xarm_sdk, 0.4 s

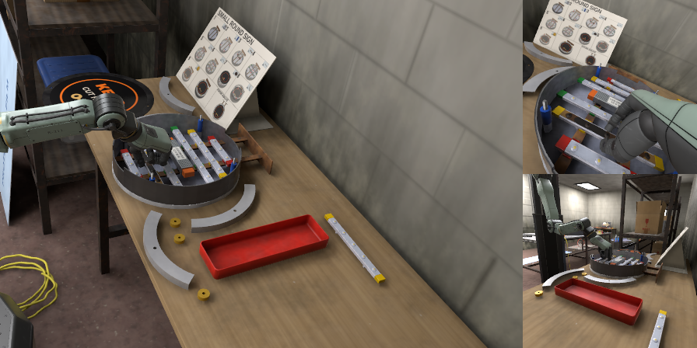R 524 381 44, -16 18 -97, 75 67 0, 3, tips 20 40 148, 23 72 150, 8 53 84, -13 49 75. Base. Camera 976 -714 908, -10 80 -59, 96 23 16
arm.set_servo_cartesian([524.0, 381.3, 44.4, -179.9, -14.1, 131.8])
arm.set_gripper_position(25)
arm.move_thumb(20.0, 40.2, 148.4)
arm.move_index(22.9, 72.3, 149.7)
arm.move_middle(7.8, 52.9, 84.2)
arm.move_ring(-13.4, 48.6, 74.6)
base.move(0.0, 0.0, 0.0)

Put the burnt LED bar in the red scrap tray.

arm.set_servo_cartesian([525.2, 380.8, 60.6, -179.9, -14.1, 132.0])
arm.set_gripper_position(0)
arm.move_thumb(23.6, 76.0, 132.7)
arm.move_index(28.2, 38.3, 133.7)
arm.move_middle(7.8, 53.0, 78.8)
arm.move_ring(-13.4, 49.8, 70.1)
